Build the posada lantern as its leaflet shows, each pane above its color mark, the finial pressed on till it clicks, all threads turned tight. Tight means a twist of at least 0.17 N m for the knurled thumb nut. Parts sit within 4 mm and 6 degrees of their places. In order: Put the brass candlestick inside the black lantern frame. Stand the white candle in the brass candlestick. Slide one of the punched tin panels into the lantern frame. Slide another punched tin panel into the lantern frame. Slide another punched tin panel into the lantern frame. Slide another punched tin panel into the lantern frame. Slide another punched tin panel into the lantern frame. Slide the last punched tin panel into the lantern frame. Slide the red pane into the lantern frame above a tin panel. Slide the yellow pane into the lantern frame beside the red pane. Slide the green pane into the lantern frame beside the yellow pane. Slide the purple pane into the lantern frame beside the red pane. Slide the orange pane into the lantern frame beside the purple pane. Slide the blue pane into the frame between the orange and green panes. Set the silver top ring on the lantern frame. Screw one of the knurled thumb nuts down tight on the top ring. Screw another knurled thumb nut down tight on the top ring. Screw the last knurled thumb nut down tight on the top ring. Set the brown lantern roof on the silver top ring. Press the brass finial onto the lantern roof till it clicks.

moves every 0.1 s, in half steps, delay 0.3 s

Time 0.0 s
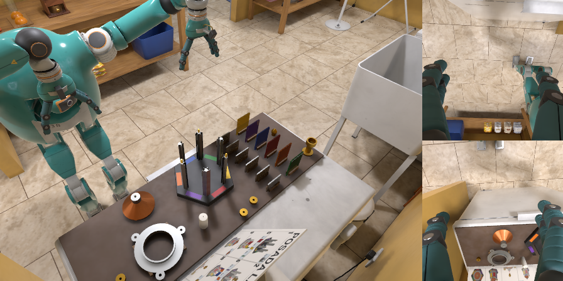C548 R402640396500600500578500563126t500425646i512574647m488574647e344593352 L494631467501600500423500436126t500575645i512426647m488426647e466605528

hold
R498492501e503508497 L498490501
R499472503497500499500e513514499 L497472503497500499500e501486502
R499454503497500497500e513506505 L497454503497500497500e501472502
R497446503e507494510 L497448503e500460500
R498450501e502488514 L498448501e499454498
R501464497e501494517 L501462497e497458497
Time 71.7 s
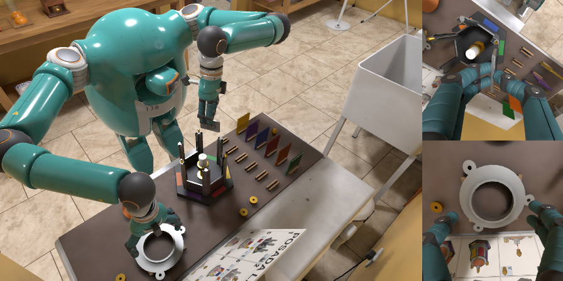C548 R468676321500600501577499564104t500439645i512560647m488560647e397612343 L504639396498600492535508593000t500508644i512493646m488493646e554598454

L499530503
L501524502498500501500
L500522500
L500524500
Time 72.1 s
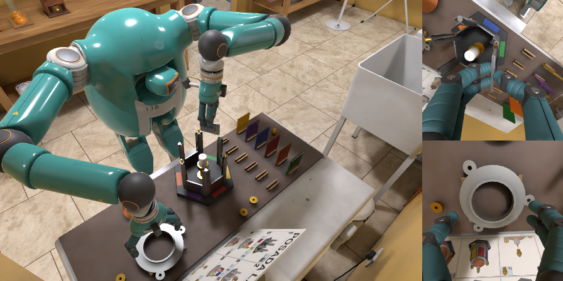C548 R468676321500600501577499564104t500439645i512560647m488560647e397613343 L504643396496600491535510593000t500508644i512493646m488493646e555601455

L500534500
L500548500
L498566501
L500576500
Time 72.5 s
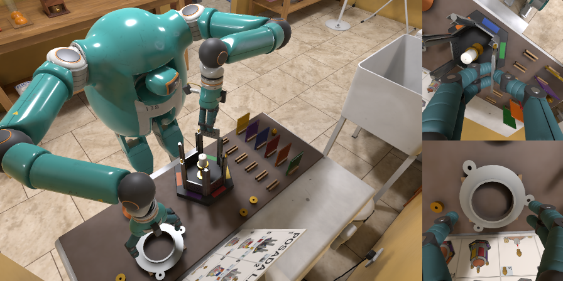C548 R468676321500600501577499564104t500439645i512560647m488560647e397612343 L504649396496599490535510593000t500508644i512493646m488493646e556604456

L500580500
L500580500
L500568500
L498552501
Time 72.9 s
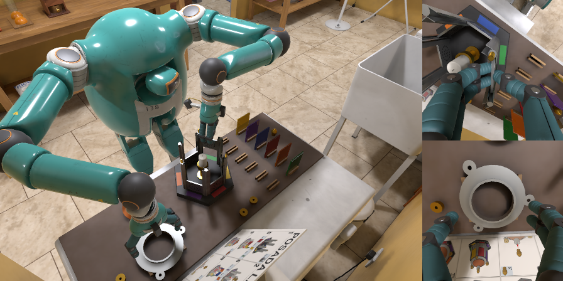C548 R468676321500600501577499564104t500439645i512560647m488560647e397613343 L504664396496599490535510593000t500508644i512493646m488493646e557613456

L498536501
L501524502
L503512501
hold
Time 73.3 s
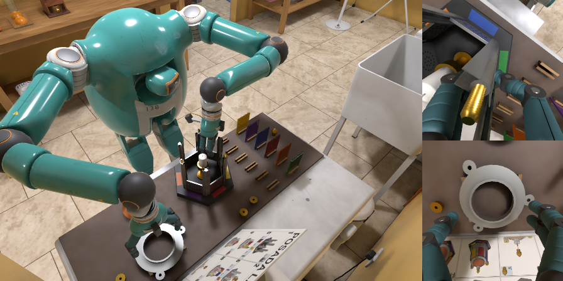C548 R468676321500600501577499564104t500439645i512560647m488560647e397612343 L504677396496599491535510593000t500508644i512493646m488493646e557620456

hold
L500500500t500486493i500512495m500512495
L500498500t500501500i500501500m500501500
Lt500501500i500499500m500499500
Lt500502500i500497500m500497500
Lt500503499i500496499m500496499
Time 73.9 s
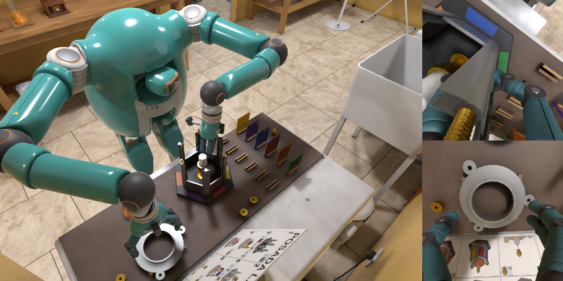C548 R468676321500600501577499564104t500439645i512560647m488560647e397613343 L504678396496599490535510593000t500508644i512493646m488493646e557620456

L500496500t500508500i500492500m500491500
L500474500t500508500i500492500m500492500
L500448500t500505501
L500420500t500502501i500497500
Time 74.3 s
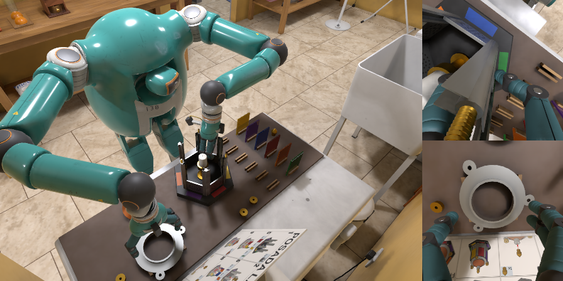C548 R468676321500600501577499564104t500439645i512560647m488560647e397613343 L504678396496599490535510593007t500513644i512489646m488489646e557620456

L502398499
L512390501503492501500e500432504
L528404505503480501500
L565448512505458502500
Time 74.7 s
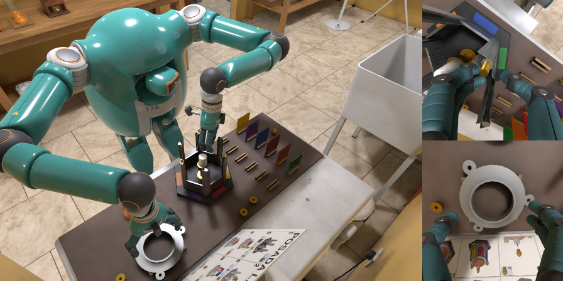C548 R468676321500600501577499564104t500439645i512560647m488560647e397612343 L504661396496599490535511593018t500518645i512483646m488483647e557611456

L600492518508438503500
L616520522508430503500
L616530522507430501500
L613536521508432499500
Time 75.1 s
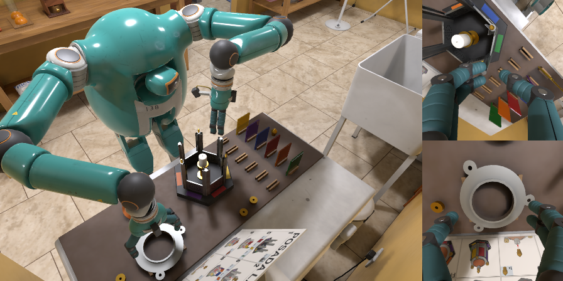C548 R468676321500600501577499564104t500439645i512560647m488560647e397613343 L518649399497600493506507600019t500518646i512483646m488482647e561604464

L610538520508436499500
L606540520505444498500
L599542519503454497500
L575536514502468499500
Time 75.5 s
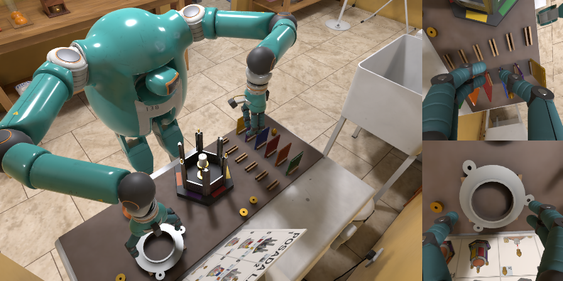C548 R468676321500600501577499564104t500439645i512560647m488560647e397613343 L542656404499600497457502590019t500518646i512483646m488482647e566607476

L549524511502484499500
L524512504499494498500
hold
hold
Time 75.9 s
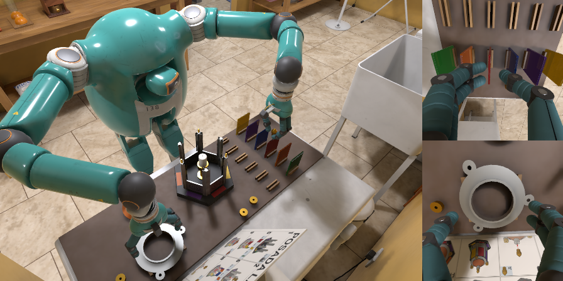C548 R468676321500600501577499564104t500439645i512560647m488560647e397613343 L559664408500600499436500576019t500518646i512483646m488482647e568610482

hold
L500518500500502500500e499500498
L500536500500504500500
L500540500
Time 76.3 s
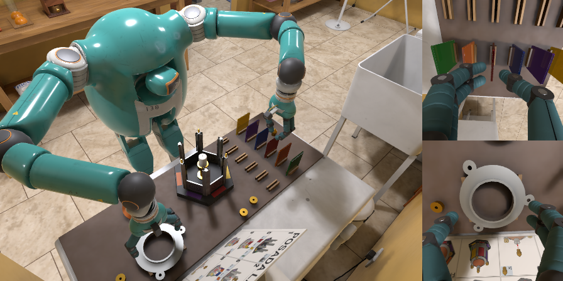C548 R468676321500600501577499564104t500439645i512560647m488560647e397613343 L560664408500600499435501576019t500518646i512483646m488482647e568610483

L500536500
L498522501
hold
hold
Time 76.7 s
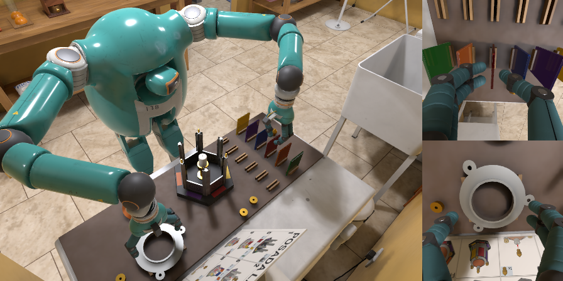C548 R468676321500600501577499564104t500439645i512560647m488560647e397613343 L560672408500600499436501577019t500518646i512483646m488482647e568613483

hold
Lt500495500i500504500m500504500
Lm500505500
Lt500495500i500504500m500505500
Lt500495500i500505500m500505500
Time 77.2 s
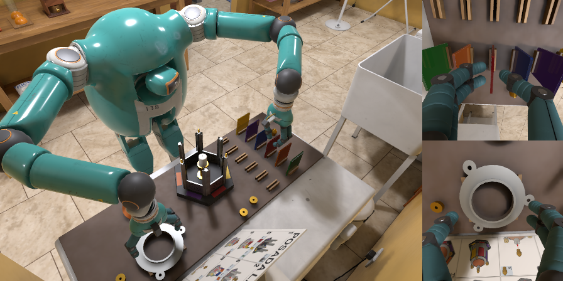C548 R468676321500600501577499564104t500439645i512560647m488560647e397612343 L560673408500600499436501577018t500518646i512483646m488482647e568613483

Lt500495500i500505500m500505500
Lt500495500m500505500
Lt500495500i500505500m500505500
Lt500499500i500505500m500506500
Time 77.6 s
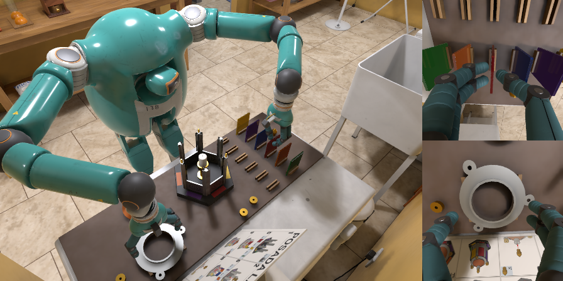C548 R468676321500600501577499564104t500439645i512560647m488560647e397612343 L560673408500600499436501577007t500512646i512488646m488488647e568613483

Lt500498499i500501500m500502499
Lt500487493i500508496m500510495
Lt500475486i500516492m500517491
Lt500469480i500522487m500523487
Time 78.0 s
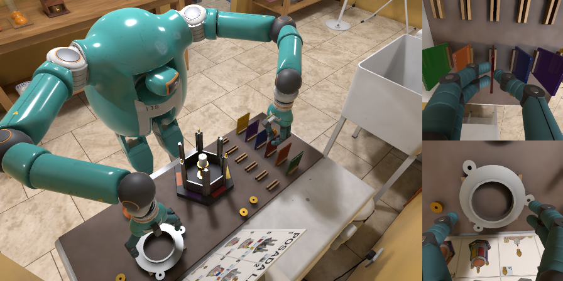C548 R468676321500600501577499564104t500439645i512560647m488560647e397612343 L560673408500600499436501577001t500510646i512491647m488492648e568613483

L500496500
L500474500i500523487m500524487
L498448496i500522488
L485422487
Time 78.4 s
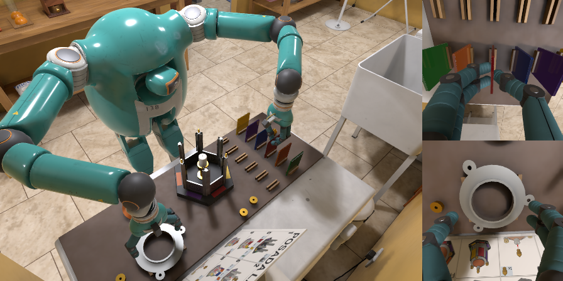C548 R468676321500600501577499564104t500439645i512560647m488560647e397612343 L560673408500600499436501577000t500507645i512492646m488492646e568613483

L470406476502500499500
L450402463
L436410452
L426420443
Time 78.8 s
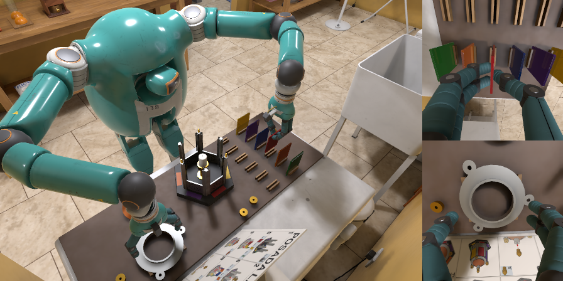C548 R468676321500600501577499564104t500439645i512560647m488560647e397612343 L558660406500600499436501577000t500507645i512492646m488492646e567606479

L423428441
L417436439e450452424
L414442436e441442428
L412448432e432450428
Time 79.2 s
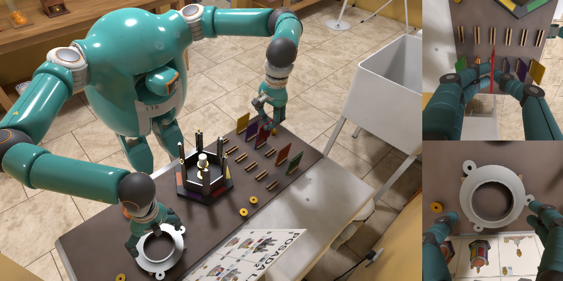C548 R468676321500600501577499564104t500439645i512560647m488560647e397612343 L544641396500600499436501577000t500507645i512492646m488492646e560598464

L410456431
L410472433
L416488437
L440508455
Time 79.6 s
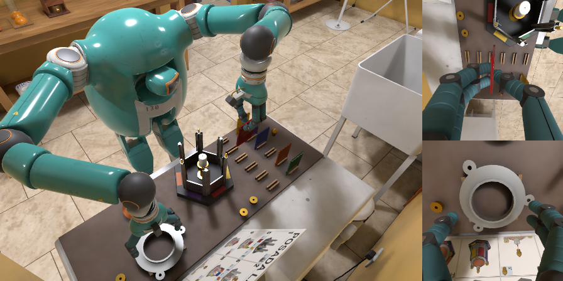C548 R468676321500600501577499564104t500439645i512560647m488560647e397612343 L525629381500600499436501577000t500507645i512492646m488492646e546588448

L464524474
L487520491
hold
L502500499
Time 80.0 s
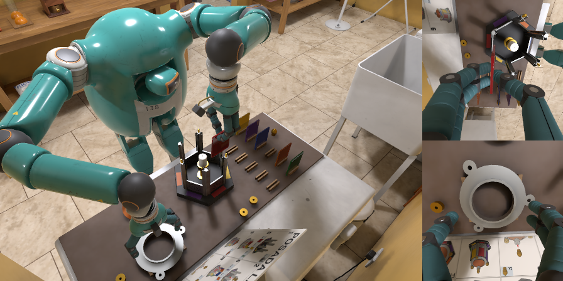C548 R467676321500600501577499564104t500439645i512560647m488560647e397612343 L510628369500600500436500577000t500507645i512492646m488492646e534588437

hold
L500502500
L497514499497502497500
L497528499493502494500
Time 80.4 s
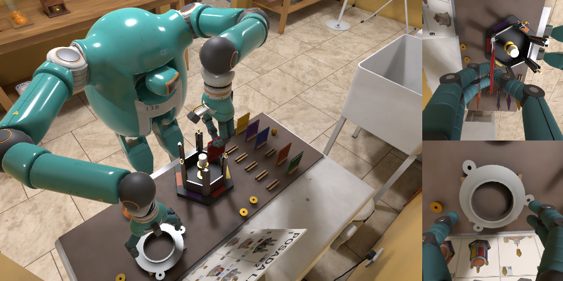C548 R468676321500600501577499564104t500439645i512560647m488560647e397612343 L509630369500600499436501577000t500507645i512492646m488492646e534588437

L498530501
L500526500t500472482
L500526500499500498500
L500532500
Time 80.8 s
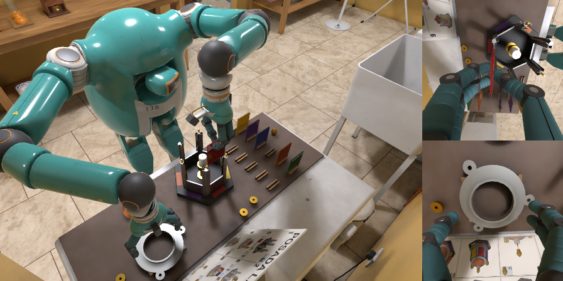C548 R468676321500600501577499564104t500439645i512560647m488560647e397612343 L509634368503600496437505578000t500507645i512492646m488492646e536590438

L500550500
L500568500
L500574500
L500562500
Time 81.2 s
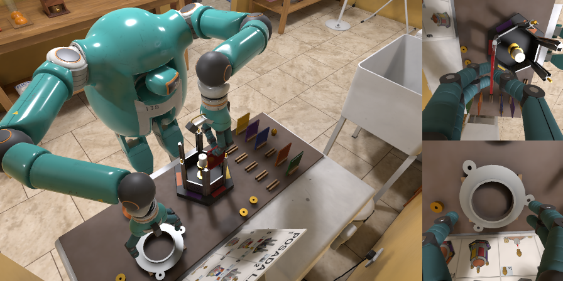C548 R468676321500600501577499564104t500439645i512560647m488560647e397612343 L509640368504600496437506578000t500507645i512492646m488492646e537594438

L498544501
L498528501
L498514501
hold
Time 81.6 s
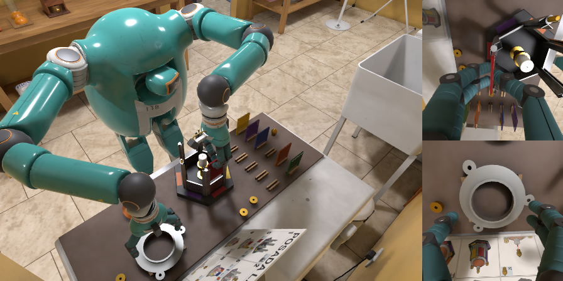C548 R468676321500600501577499564104t500439645i512560647m488560647e397612343 L509655368504600496437506578000t500507645i512492646m488492646e539601437

hold
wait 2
L502500499t500485492i500512494m500513494
L502498499t500501500i500501500m500501500
Lt500502500i500499500m500499500
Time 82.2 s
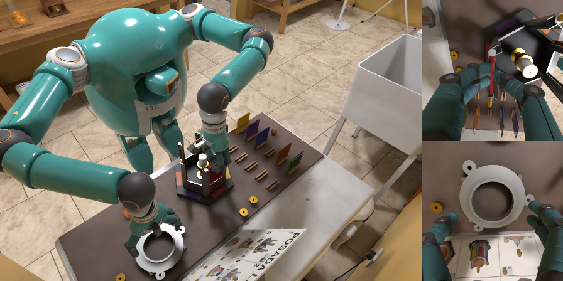C548 R468676321500600501577499564104t500439645i512560647m488560647e397612343 L509657368504600496437506578000t500507645i512492646m488492646e539602437

Lt500502500i500497500m500497500
Lt500502500i500496500m500496500
L500494500t500508500i500492500m500492500
L500476500t500509500
L502456505t500507500i500495500
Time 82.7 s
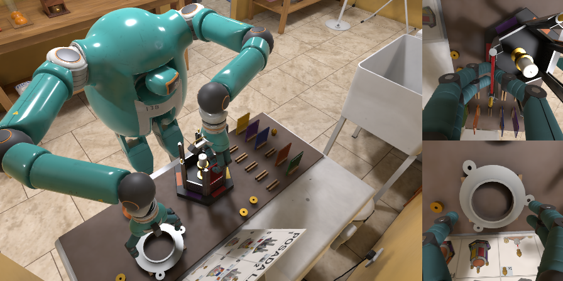C548 R468676321500600501577499564104t500439645i512560647m488560647e397612343 L509657368504600496437506578003t500510645i512490646m488490647e539602437

L512444532501500502500
L525448561
L538472588
L544500603503500501500
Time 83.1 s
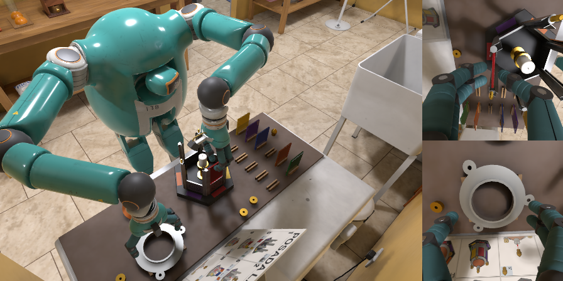C548 R468676321500600501577499564104t500439645i512560647m488560647e397612343 L509651369504600496437506578018t500518645i512483646m488483647e541598440

L544518607503498503500e569504589
L544526607503498503500e563506595
L544532607e555512598
L543536605503500503500e547516599
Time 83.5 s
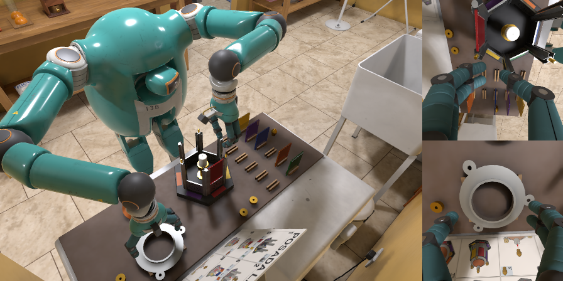C548 R468676321500600501577499564104t500439645i512560647m488560647e397612343 L517646389503600496437505578019t500519645i512483646m488483647e555596457

L543538604e538514603
L542540602503498503500e531512607
L540540598
L537540591
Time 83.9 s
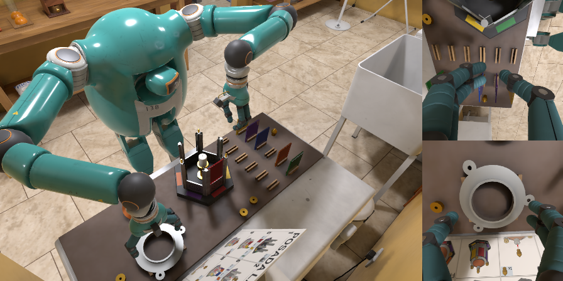C548 R468676321500600501577499564104t500439645i512560647m488560647e397612343 L526653412501600497437503577019t500519645i512483646m488483647e566599479

L530530570503500501500
L519522546
L510512522
hold
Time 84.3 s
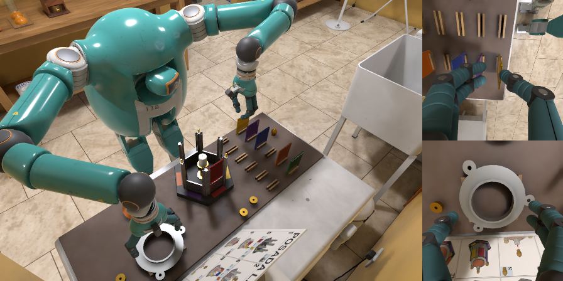C548 R468676321500600501577499564104t500439645i512560647m488560647e397612343 L534662433501600498436502577019t500519645i512483646m488483647e569601501

hold
hold
L500518500
L500538500
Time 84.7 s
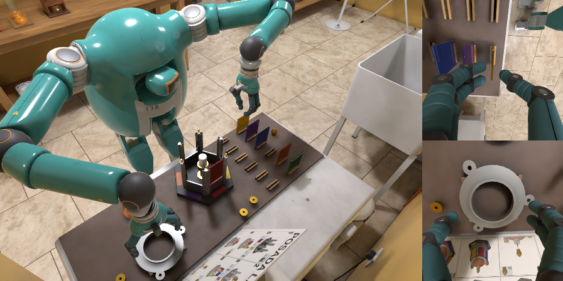C548 R468676321500600501577499564104t500439645i512560647m488560647e397612343 L536664437500600499436501577019t500519645i512483646m488483647e569601504

L501544502
L500536500
L500522500
hold
